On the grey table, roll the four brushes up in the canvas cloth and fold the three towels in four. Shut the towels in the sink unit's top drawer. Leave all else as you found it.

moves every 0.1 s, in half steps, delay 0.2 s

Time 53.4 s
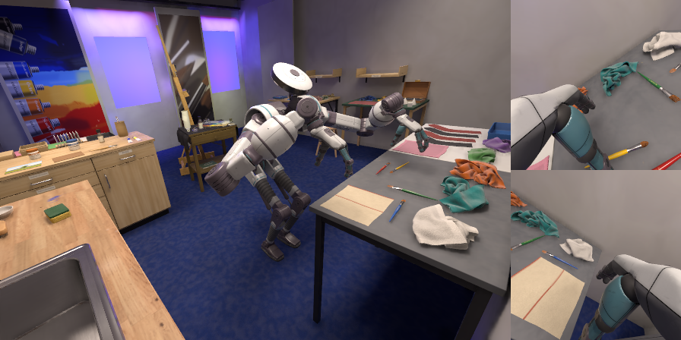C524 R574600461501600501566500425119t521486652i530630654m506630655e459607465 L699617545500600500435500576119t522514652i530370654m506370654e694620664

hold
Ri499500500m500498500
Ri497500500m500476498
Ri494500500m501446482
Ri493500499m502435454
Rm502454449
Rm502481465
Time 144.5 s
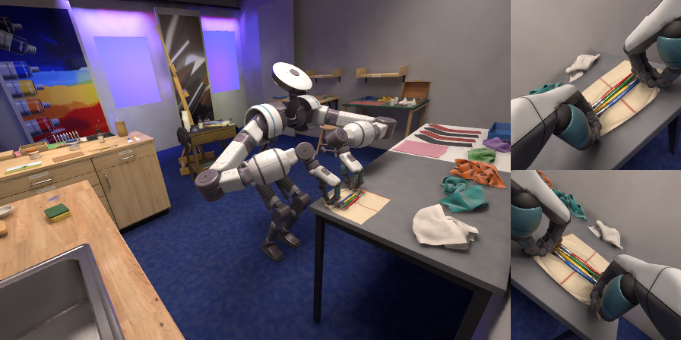C524 R576648473501600499575498434000t521552651i529567653m506564651e442620478 L610647502501600499446502584000t520445650i529434653m506437651e689602593

Rm501493497 Lt505476488i497518492
Rt505528487i500480491 Lm500505498
hold
R500504498 Li496518492
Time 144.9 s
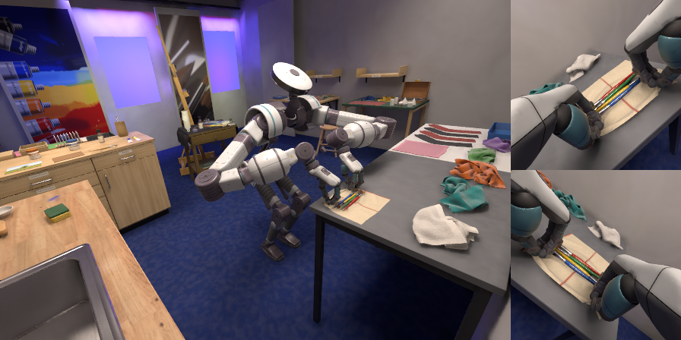C524 R576648474501600499575498434000t521552651i529566653m506564652e442620478 L610647502501600499446502584000t521444649i532435653m506438651e689602593

L500502498
R502500496502500502500 L502500498502500500500t506476488i499520491
R502496496 L504498498t507475488m501506497
R502492498502500502500i500479491 L502492498502500502500
R502488498502500502500 L502486498504500502500t505475488
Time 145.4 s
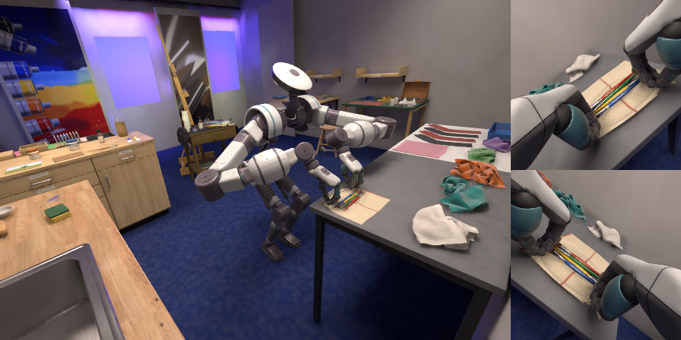C524 R576648473501600499575499434000t521552651i529566653m506564652e443620478 L610647502501600499446501584000t520444650i529435653m506438651e689602593

R502486498502500502500m500492497 L502484498504500502500e504484498
R502486498502500502500t504526488m500491496 L502486498
R502486498504500502500 L502488498502500502500
R502488498t504526488 L500488500
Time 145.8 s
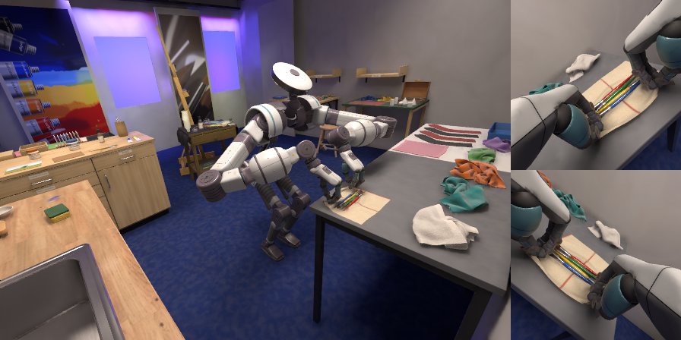C524 R576645473499600501575501434000t522555650i534561653m506564653e445620477 L611645502499600501446498584000t521443650i532435653m506437652e690599593

R500490498502500502500m501491496 L500490500502500502500
R500494498 L500494498
Rt504526487 L500498498
Ri494483492m501490495
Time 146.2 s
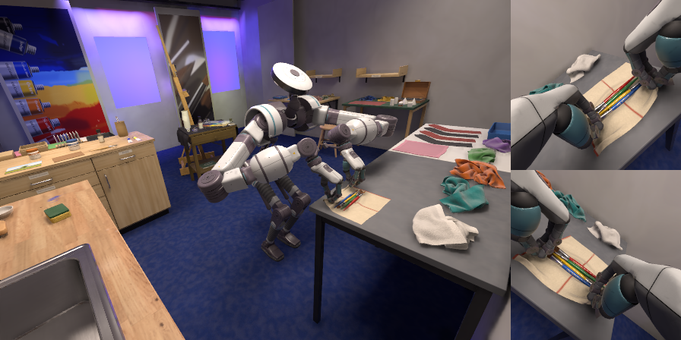C524 R576643473498600503575503434000t521556650i534562653m505564653e447620476 L611642502498600502446497584000t521443650i532435653m506437652e690598592

hold
Lt505477489i497518491m500506497
Rt505527487 Lt503484493i497513494m500503499
Lt502488494i497510495m499501499
L500500502t500503499i497499499m499492502
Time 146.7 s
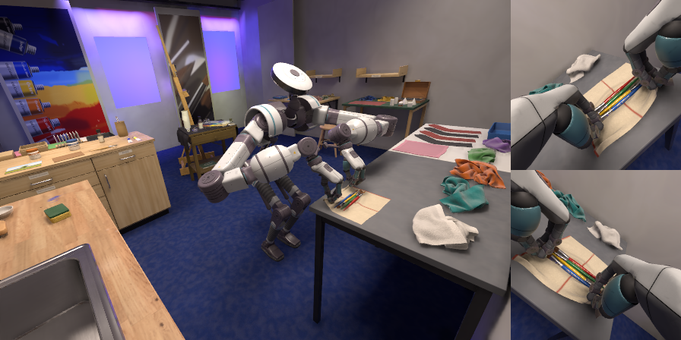C524 R576643472498600503575503434000t521556650i535561653m505564653e447620476 L611642501498600503446497584000t521442649i535436653m506437652e690598592

L498500502t500522502i501485501m499484502
Ri494483491 L498502504498500498500t500528503i499481502m498479503
L496504504i499481502m500484501
Ri496481491 L494504504496500498500
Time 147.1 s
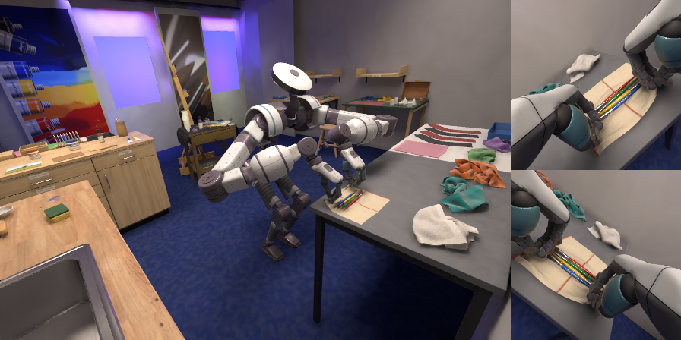C524 R576643472498600503575503434000t521556650i535561653m505564653e447620476 L611642502498600502446497584009t520455651i532427654m505425654e690599592

Rt507527487i500478490m502489495 L494502504496500498500t500503501i499497500m501498500
L494504504m501500500
L496504504498500498500t501499501
Rm502487494
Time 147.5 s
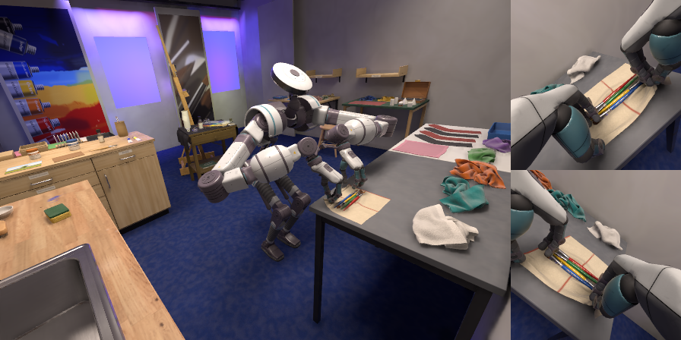C524 R576643472498600503575503434000t518556650i530564654m505565654e447620476 L610643502500600500446500584038t520471652i531413655m505413654e689599592

L498500502
Lt501499500i499501500m500501500
hold
Rm500487493
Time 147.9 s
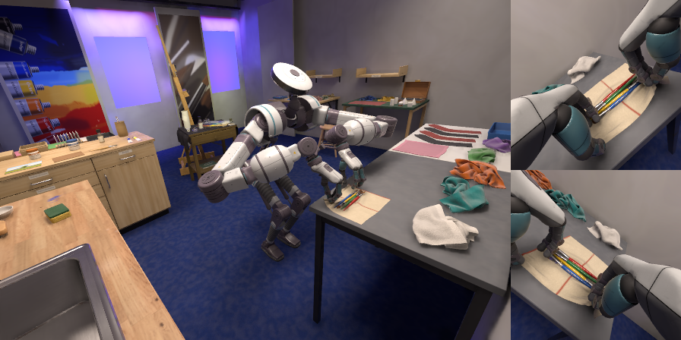C524 R576643472498600503575503434000t520556651i532562654m506565655e447620476 L609643503501600499446501584036t521470653i531413655m506414655e689600592

hold
Ri497480490 L500502500
L500506500
L500510500
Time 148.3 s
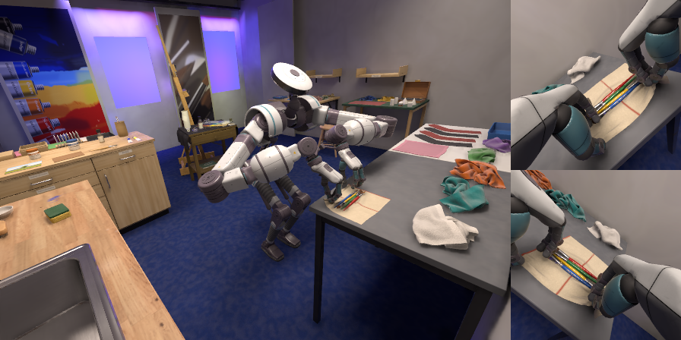C524 R576643472498600503575503434000t519556650i531562654m504565655e447620476 L609643503501600499446501584035t521470653i530414655m506415654e689600592

L500518500
L500520500
L500518500e500504502
R500498500 L500510500
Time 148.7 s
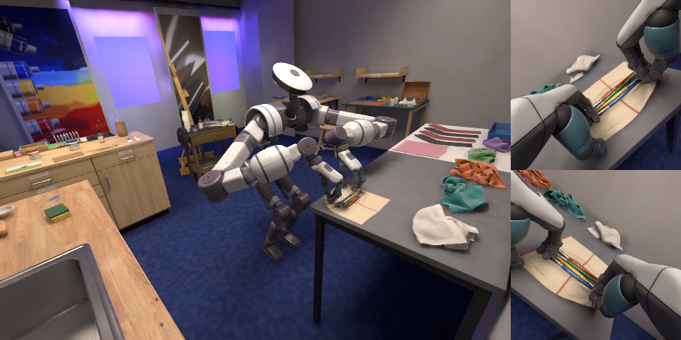C524 R576643472498600503575503434000t518556650i530563654m504565655e447620476 L609647503500600500446501584035t521470653i530414655m506415654e689602592

L500508500
hold
hold
Lt500499500i500503500m500502500
Lt500495500i500506500m500505500
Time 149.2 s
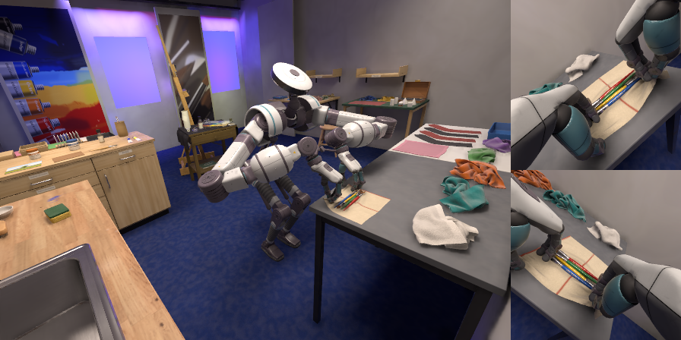C524 R576643472498600503575503434000t518556651i530563654m504565654e447620476 L609647503500600499446501584035t521470653i530414655m506415654e689601592

L502508498i500507500m500505500
Li500508499m500505500
Lt500495500i500509499m500505500
Lt500495500i500508499m500505500
Lt500495500i500506500m500505500
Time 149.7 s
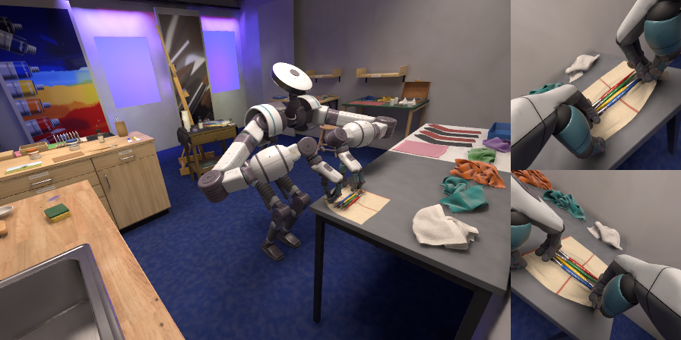C524 R576643472498600503575503434000t518556650i530563654m504565655e447620476 L609647503500600499446501584026t521467653i530420655m506421655e689601592

Lt500494500i500505500m500505500
Lt500494500i500505500m500505500
Lt500492500i500506500m500505500
Lt500491499i500505500m500505500
